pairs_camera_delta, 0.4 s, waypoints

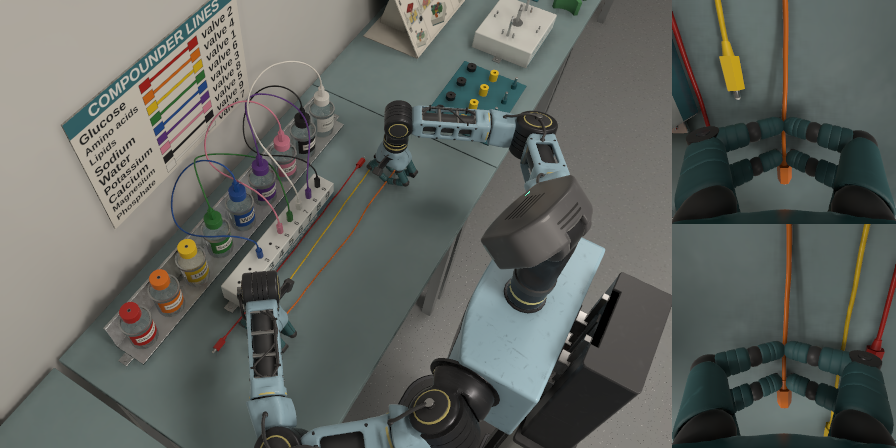R 142 -117 1615, -1 56 83, -84 -46 30, 0, tips 19 -7 109, 19 8 109, -19 9 109, -19 -9 109. L -145 246 1369, -1 56 83, 83 47 -30, 0, tips 19 7 109, 19 -8 109, -19 -9 109, -19 10 109. Base. Camera 1281, 1 -56 -83

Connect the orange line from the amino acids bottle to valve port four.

R: position x=+0 y=-6 z=-11 rotation rx=+0.0 ry=+0.1 rz=-0.1 thumb thumb_x=+0 thumb_y=+2 thumb_z=-1 index index_x=+0 index_y=-5 index_z=-2 middle middle_x=+0 middle_y=-4 middle_z=-2 ring ring_x=+0 ring_y=+4 ring_z=-2 | L: position x=+1 y=-8 z=-10 rotation rx=-0.1 ry=+0.0 rz=+0.0 thumb thumb_x=+0 thumb_y=-2 thumb_z=-1 index index_x=+0 index_y=+3 index_z=-1 middle middle_x=+0 middle_y=+3 middle_z=-1 ring ring_x=+0 ring_y=-3 ring_z=-1 | base forward=+0 left=+0 turn_left=+0.0
